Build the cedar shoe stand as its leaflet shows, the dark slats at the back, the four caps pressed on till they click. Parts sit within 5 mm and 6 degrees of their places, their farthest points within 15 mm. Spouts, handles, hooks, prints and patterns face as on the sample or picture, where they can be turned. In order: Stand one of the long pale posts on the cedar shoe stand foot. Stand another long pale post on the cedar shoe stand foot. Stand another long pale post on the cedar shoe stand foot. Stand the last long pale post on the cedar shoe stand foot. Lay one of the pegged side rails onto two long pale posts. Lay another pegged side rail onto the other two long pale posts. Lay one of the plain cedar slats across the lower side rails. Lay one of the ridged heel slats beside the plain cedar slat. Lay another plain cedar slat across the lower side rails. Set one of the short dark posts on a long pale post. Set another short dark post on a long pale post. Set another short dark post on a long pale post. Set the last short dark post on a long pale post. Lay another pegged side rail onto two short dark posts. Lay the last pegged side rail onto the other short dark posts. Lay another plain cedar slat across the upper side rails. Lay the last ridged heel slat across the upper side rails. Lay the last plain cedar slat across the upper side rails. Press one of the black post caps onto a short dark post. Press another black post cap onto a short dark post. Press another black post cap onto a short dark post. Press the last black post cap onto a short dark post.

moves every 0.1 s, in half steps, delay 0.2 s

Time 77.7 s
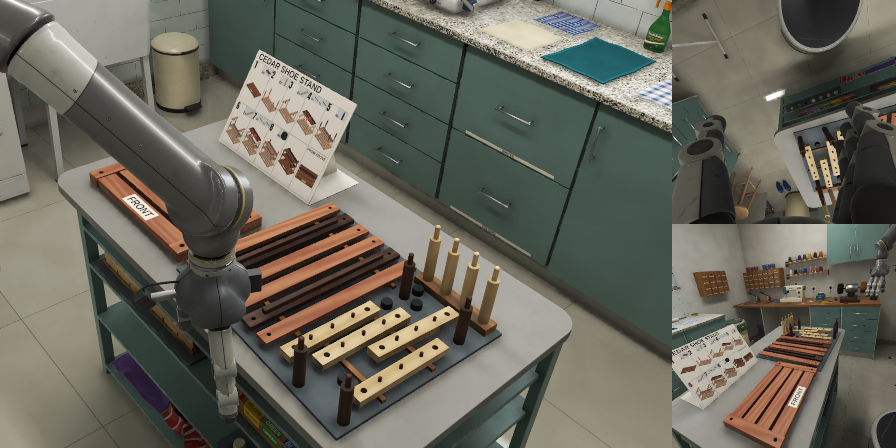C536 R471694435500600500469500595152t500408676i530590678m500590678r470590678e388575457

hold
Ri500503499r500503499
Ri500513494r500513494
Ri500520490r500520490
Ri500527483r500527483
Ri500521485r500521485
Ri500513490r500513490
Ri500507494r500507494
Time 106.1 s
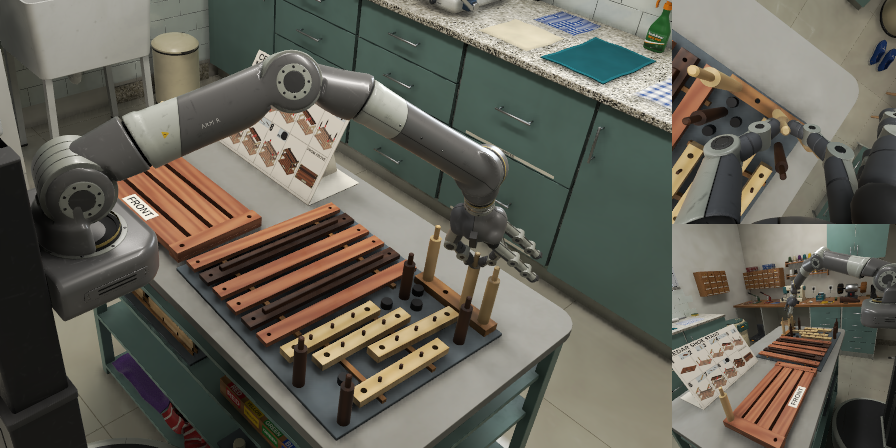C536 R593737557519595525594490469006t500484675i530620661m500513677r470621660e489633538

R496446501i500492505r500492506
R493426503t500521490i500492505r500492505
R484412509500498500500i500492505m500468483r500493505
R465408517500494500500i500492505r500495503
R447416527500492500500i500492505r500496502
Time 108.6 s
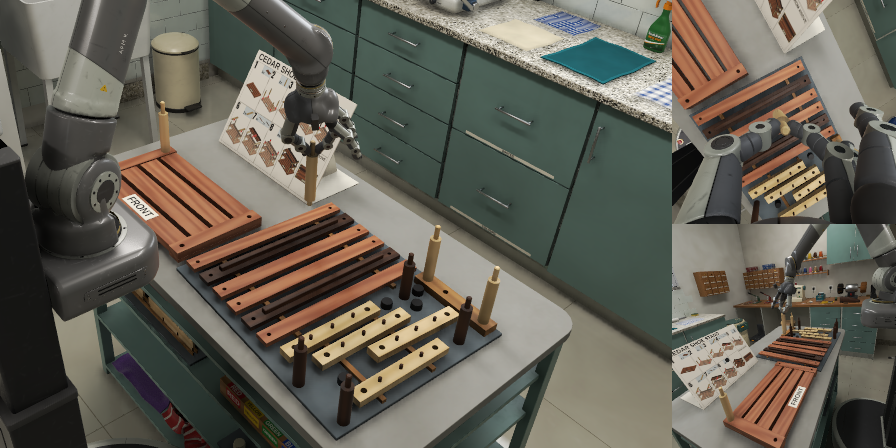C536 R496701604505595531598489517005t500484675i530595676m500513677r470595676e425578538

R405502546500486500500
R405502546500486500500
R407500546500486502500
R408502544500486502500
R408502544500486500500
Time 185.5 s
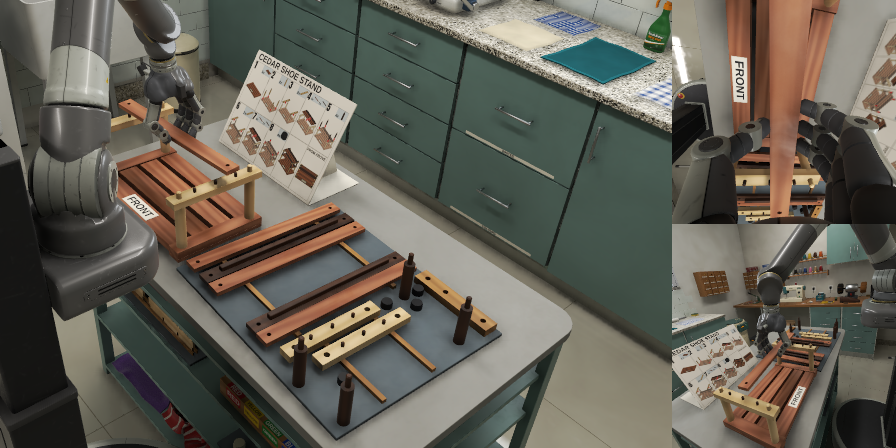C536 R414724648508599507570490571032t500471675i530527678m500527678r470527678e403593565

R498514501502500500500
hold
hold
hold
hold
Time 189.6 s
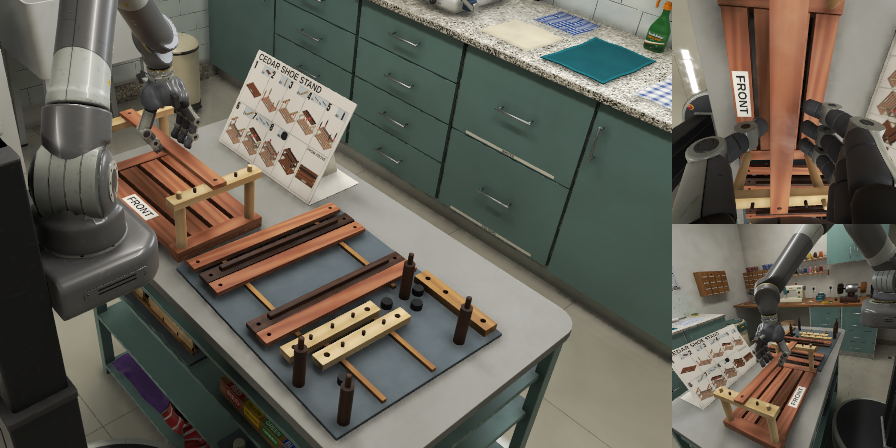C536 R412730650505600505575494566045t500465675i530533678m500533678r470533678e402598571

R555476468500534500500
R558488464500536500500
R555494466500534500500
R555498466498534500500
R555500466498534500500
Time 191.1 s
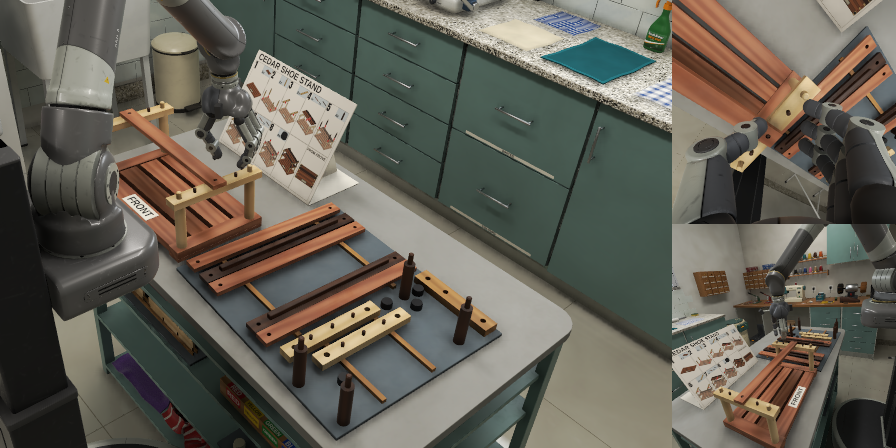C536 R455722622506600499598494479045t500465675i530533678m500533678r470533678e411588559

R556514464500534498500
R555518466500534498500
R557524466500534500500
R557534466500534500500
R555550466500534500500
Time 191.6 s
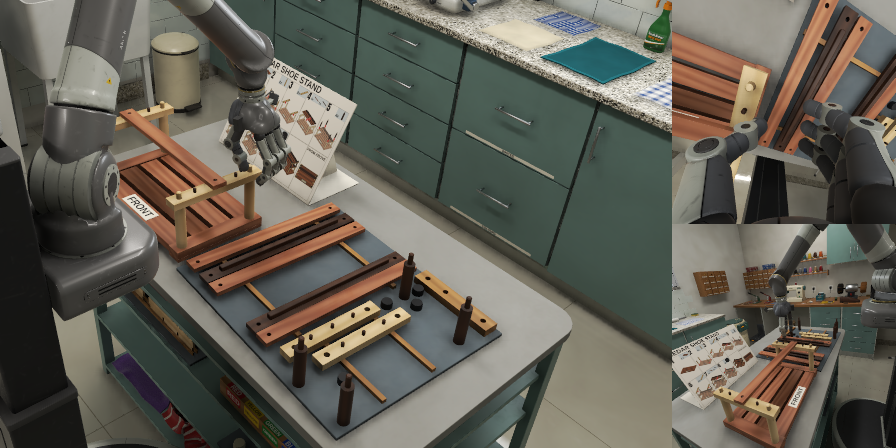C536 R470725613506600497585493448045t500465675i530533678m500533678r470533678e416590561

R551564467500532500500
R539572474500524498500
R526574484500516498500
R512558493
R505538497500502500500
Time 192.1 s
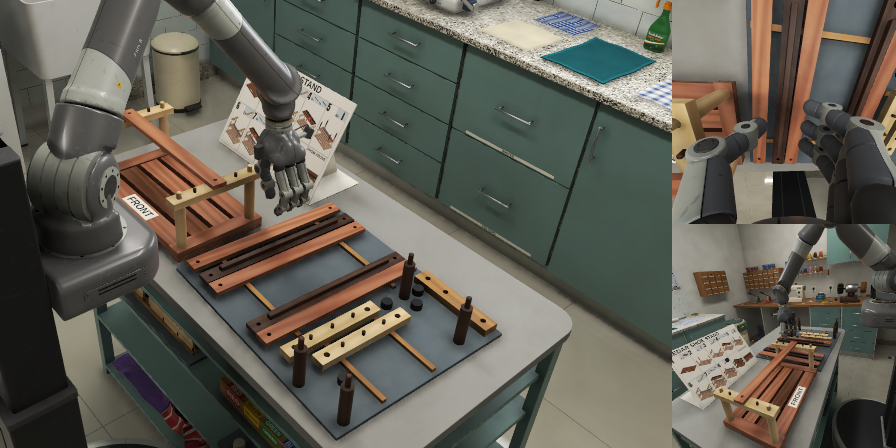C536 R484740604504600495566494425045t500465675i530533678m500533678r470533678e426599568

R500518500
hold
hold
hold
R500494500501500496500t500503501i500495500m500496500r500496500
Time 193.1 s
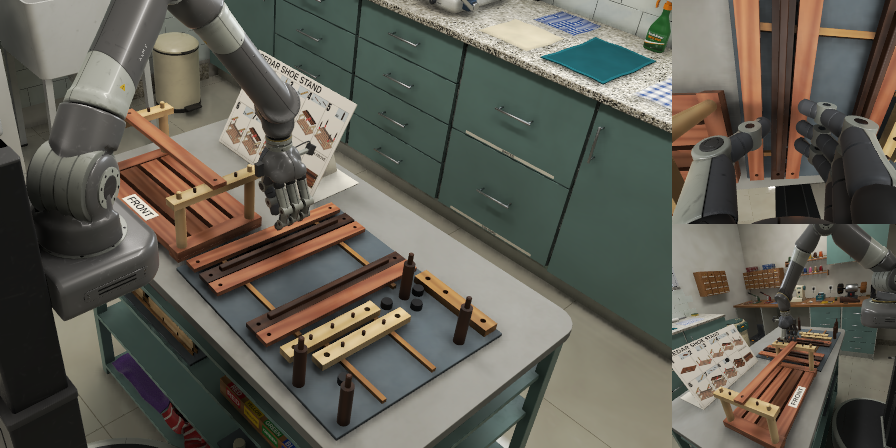C536 R486748603508600495563491423032t500471676i530526678m500526678r470527678e426603572

Rt500503500i500497500m500497500r500498500
Rt500503500i500498500m500498500r500498500
R500502500t500498502m500499501r500499501
R500514500t500504499i500497499m500498499r500498499
R500528500498502500500t500513496i500492498m500493498r500493498
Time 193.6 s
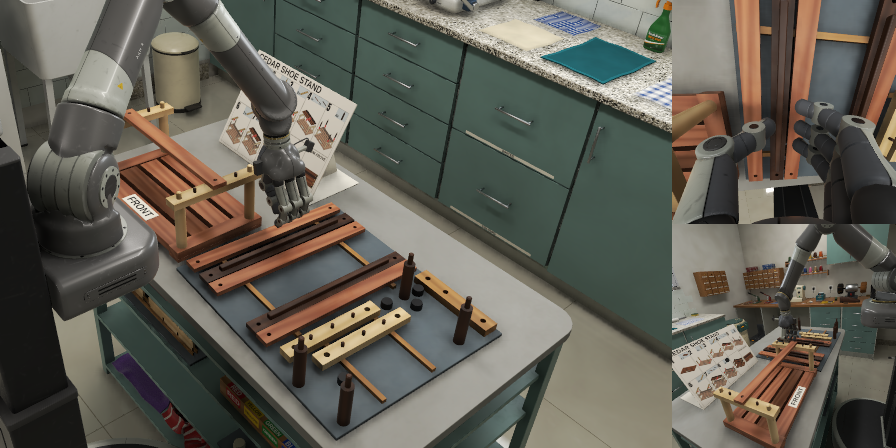C536 R486747603510599495563490423024t500476675i530523678m500524678r470524678e425603572

R500542500t500499500i500501500m500499500r500499500
R498550501499500498500t500495502i500503501
R498552500499500498500
R498546500r500501501
R500536500
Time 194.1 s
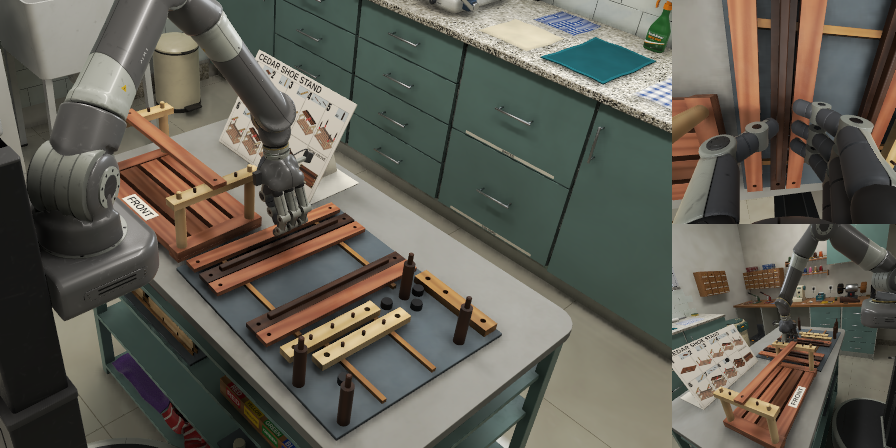C536 R486756603511599494563488423018t500479675i530521677m500521677r470521677e426609577

R500528498
R500514498
R500504500
hold
hold
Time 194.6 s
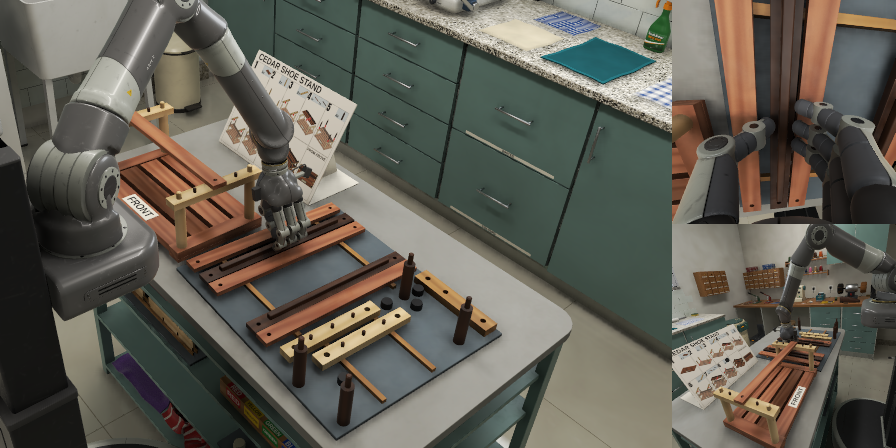C536 R486765603511599493562488423023t500476676i530522678m500521678r470522678e429615580

Rt500505500i500496500m500497500r500495500
Ri500495500m500496500
Rt500505500i500495500m500496500r500495500
Rt500505500i500495500m500496500r500494500
Rt500505500i500495500m500496500r500495500
Rt500505500i500495500m500496500r500494500
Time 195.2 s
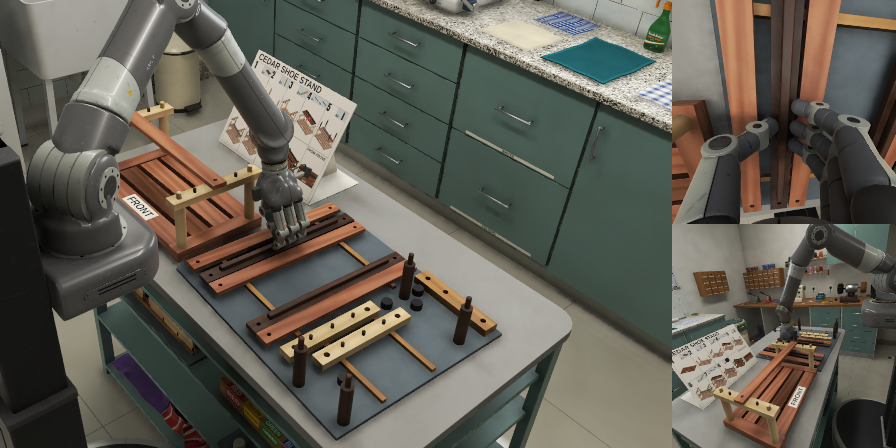C536 R486765603512599494563488423014t500480676i530517678m500518678r470517678e429615580

Rt500505500i500495500m500496500r500499500
Rt500501500i500495500m500496500
Ri500495500m500496500r500500499
Ri500496500m500496500
Rt500506498i500499499m500499500r500496499
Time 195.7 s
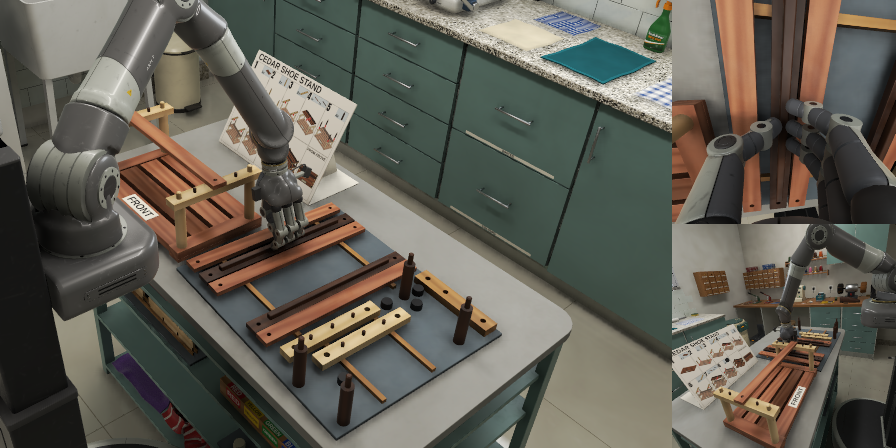C536 R486765603512599494563488423004t500485676i530510678m500512678r470514679e429615580

Rt500508497i500499499m500500499r500496499
R500498500i500499499m500499499
R500486500t500504498i500498499m500498499r500497499
R500470500t500503499
R500446500
R497426503500498500500t500503499
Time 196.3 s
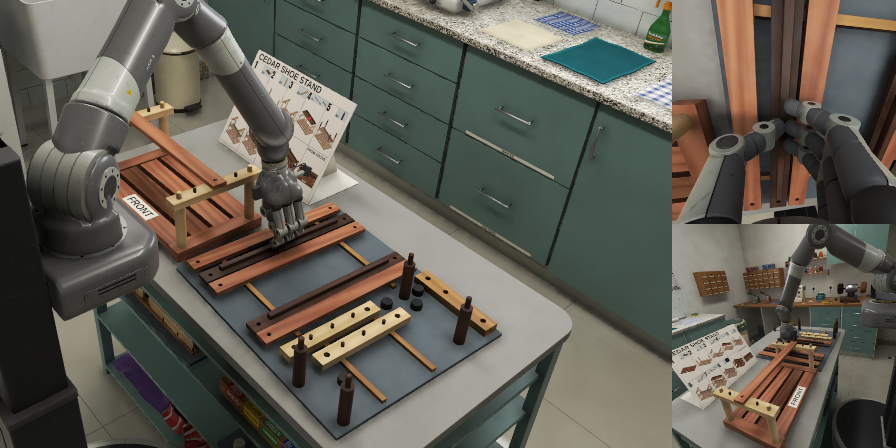C536 R485762603511599494563488423000t500490674i530508677m500511677r470510677e428612579

R495430505500496500500t500504499i500499500r500498500
R495464503t500504498i500498499m500497499r500498499
Rt500505498r500498499
Rt500505498i500498500m500496499r500498500
Rt500502499i500500501m500497499r500500501
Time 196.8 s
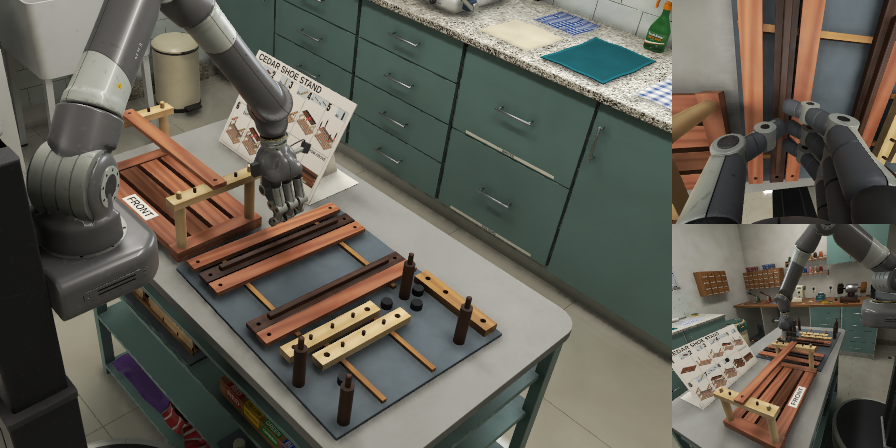C536 R484748604512599494564488424000t500491674i530506677m500511678r470508677e423604574

Rt500499501i500502501m500499500r500502501
Rt500498501
R502502499501502506500t500494501i500506501m500503500r500506501
R504502499502502511500t500489501i500512501m500508500r500510501
R507504497502504511500t500487501i500514501m500510500r500512501
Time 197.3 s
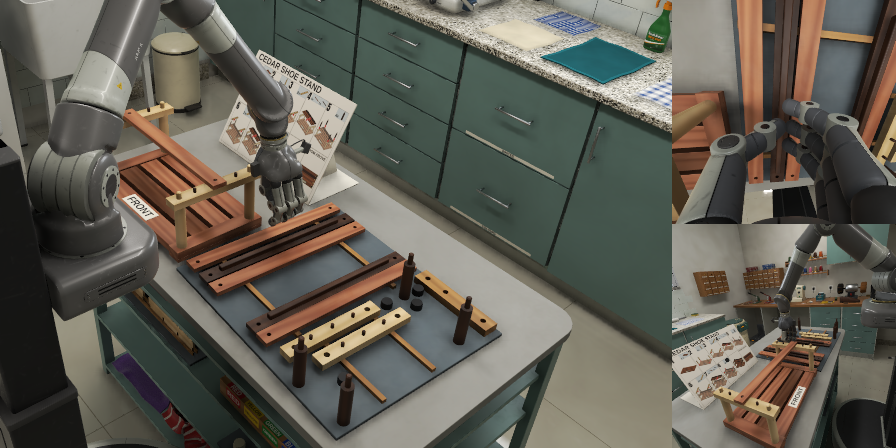C536 R484749604511599494564488424000t500490675i530507677m500512678r470509677e424605574

R504504499502502509500m500508500r500509500
R502502500t500494500i500506500
R502500499500500502500
hold
hold
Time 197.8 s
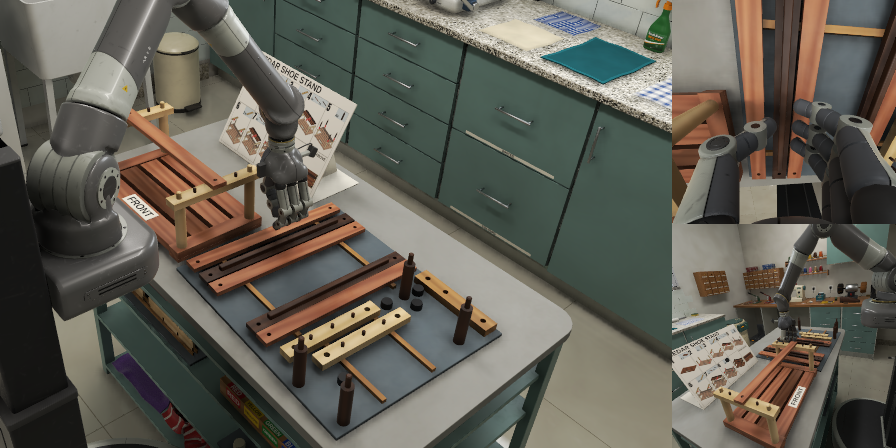C536 R486749604504600495563494423021t500477676i530521678m500521678r470522678e429605573

R498512500
R498528500
R500544500
R502550500
R500550500502502500500
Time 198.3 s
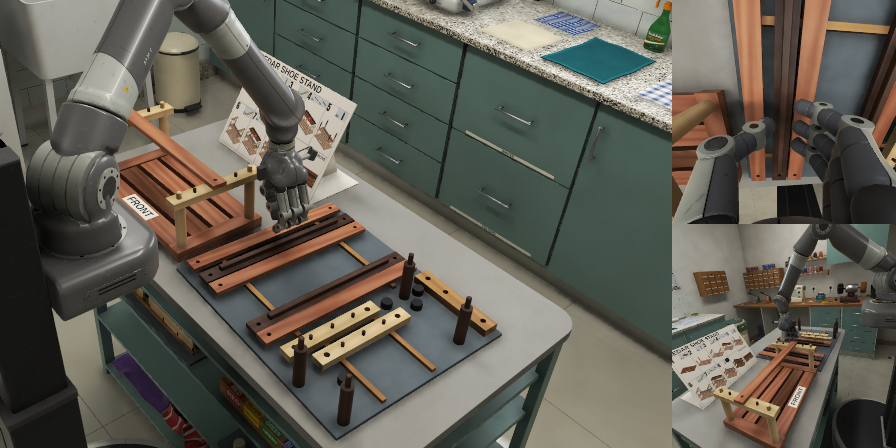C536 R485752604503600495563494423023t500476676i530522678m500522678r470522678e430607574

R498546500
R500536500
R500526500
R500514498
hold
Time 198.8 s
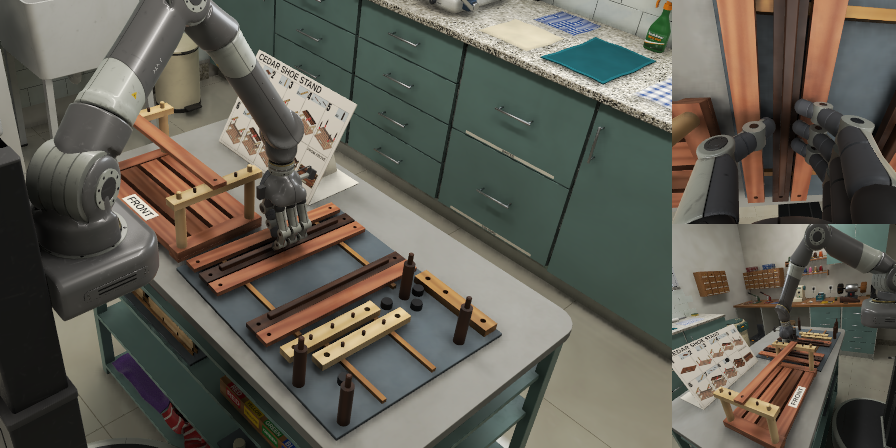C536 R485765604503600495563494422023t500476676i530522678m500522678r470522678e435615579

hold
hold
Rt500505500i500495500m500495500r500495500
hold
Ri500495500r500495500
Rt500505500i500495500m500495500r500495500
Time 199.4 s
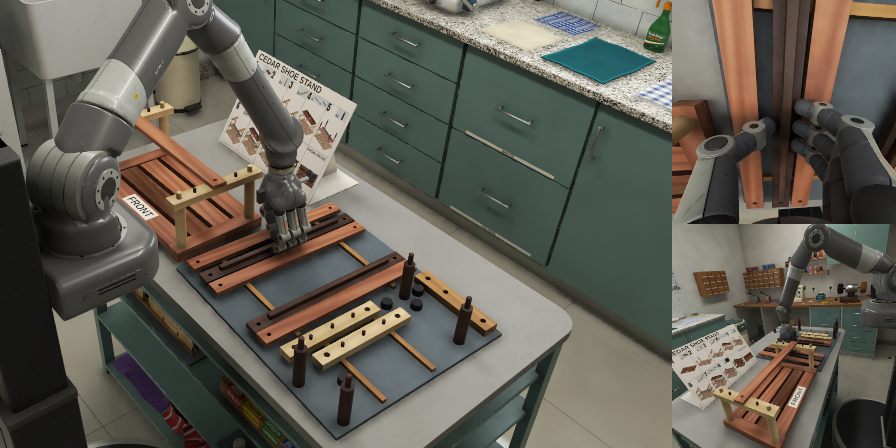C536 R485767604503600495562494422019t500478676i530520678m500520678r470520678e435616579

Rt500505500i500495500m500495500r500495500
Rt500499500i500495500m500495500r500495500
Rt500503499i500498499m500499499r500498499
Rt500511496i500496498m500496498r500495498
Rt500519492i500493497m500493497r500492497
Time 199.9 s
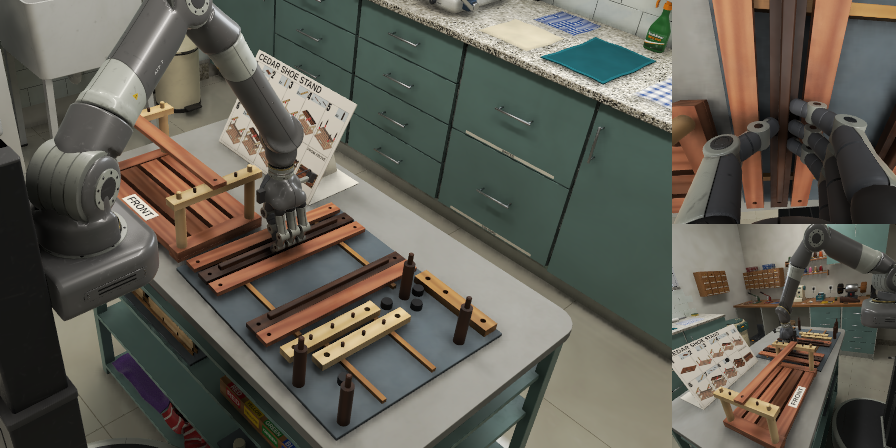C536 R485767604503600495563494422011t500481676i530514678m500515678r470515678e435616579

Rt500520491i500491496m500491496r500491496
R500492500t500520491i500490496m500490496r500490496
R500478500
R500456502m500491497
R498432501500498500500
R495414505500496500500
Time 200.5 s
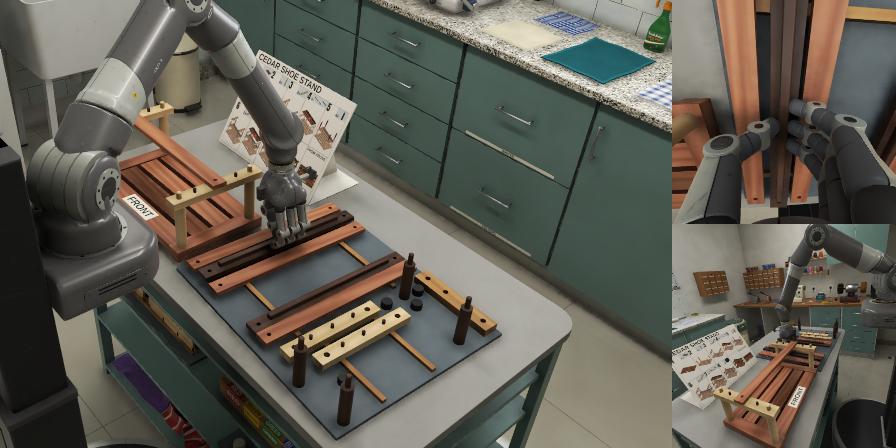C536 R485764604503600495563494422009t500482676i530514678m500514678r470514678e435615578

R490402508500492500500
R482400514498486500500
R474402525498480500500
R464412533500474500500
R456424537500468502500
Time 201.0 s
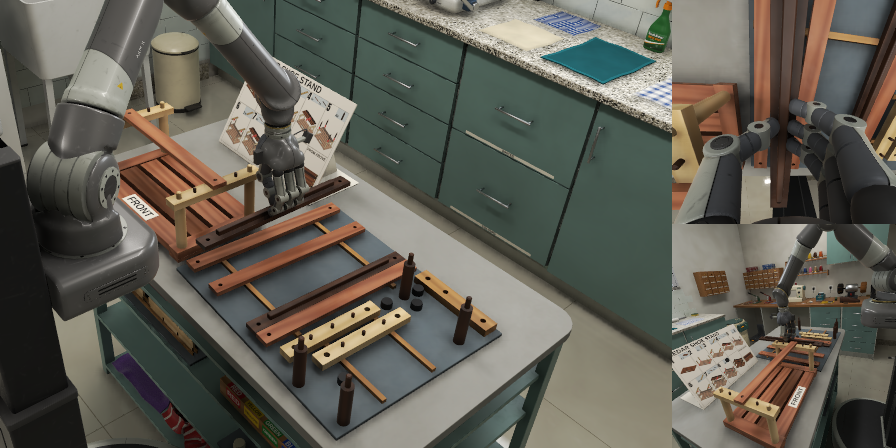C536 R481736607504600496571494429009t500482676i530514678m500514678r470514678e423597567

R454438541498466501500
R453454543498466500500
R451466542500466500500
R452474540500466500500
R452480540500464500500
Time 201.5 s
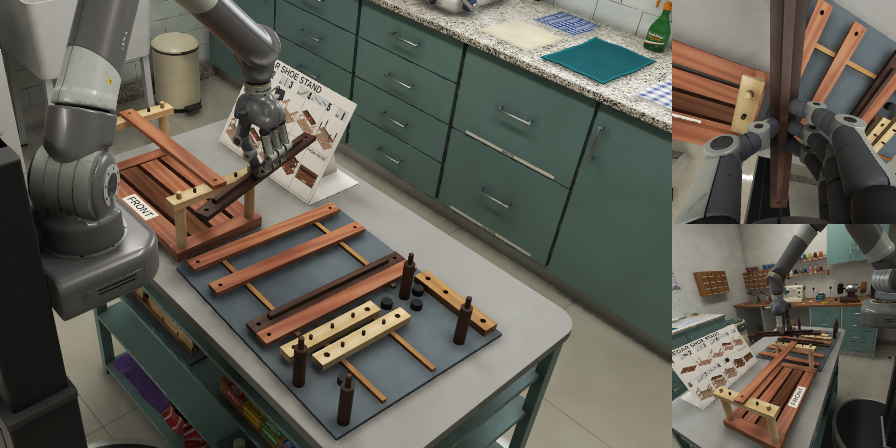C536 R469721618505600497589494455009t500482676i530514678m500514678r470514678e415590561

R451486542500464502500
R451490542500466502500
R454494541500466500500
R452496540502466500500
R452498540502466500500
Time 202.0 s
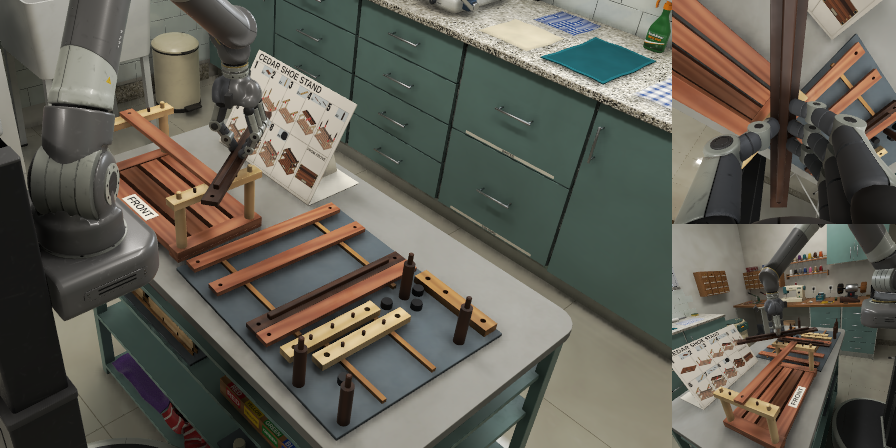C536 R455717630506600498599494488009t500482676i530514678m500514678r470514678e412590561

R454498541500466500500
R454498541500466502500
R454498541502466500500
R452498540502466500500
R452498540500466500500
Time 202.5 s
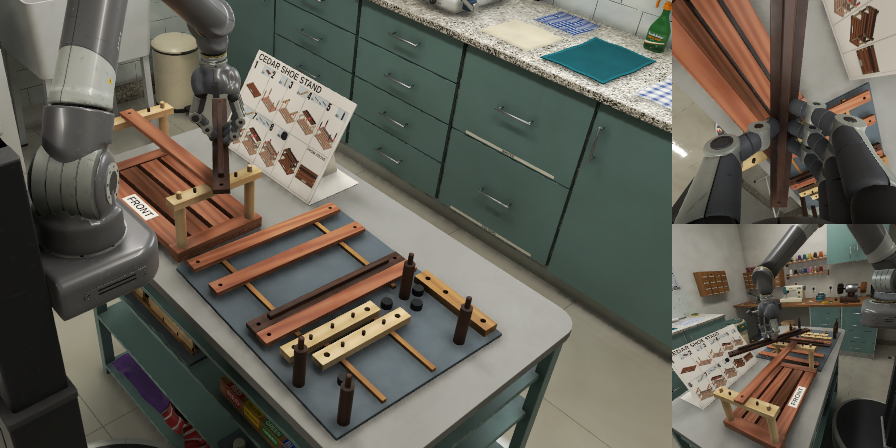C536 R442717642506600501598494521009t500482676i530514678m500514678r470514678e409592564

R452500540500464500500
R452500540500466500500
R454504541500466500500
R454510539502466500500
R459518536502470500500
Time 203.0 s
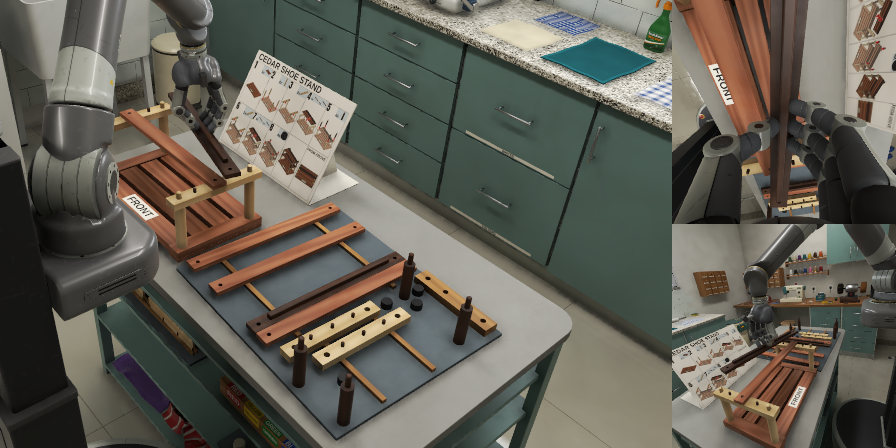C536 R430717652506600502587494549009t500482676i530514678m500514678r470514678e408595568

R469522526502478500500
R483528512500488502500
R495522505
hold
R500500500502500500500
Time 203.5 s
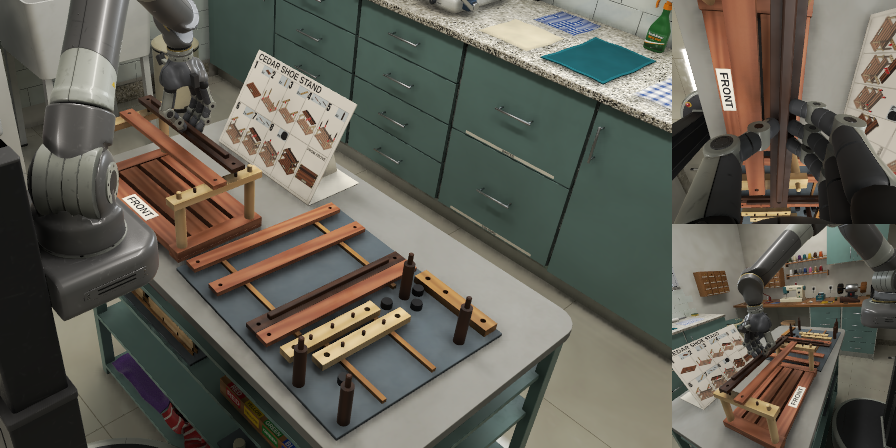C536 R422723659504600503575495566009t500482676i530514678m500514678r470514678e406601574

R500498498
hold
R502502500500498500500
R502506500
R502508500500498500500
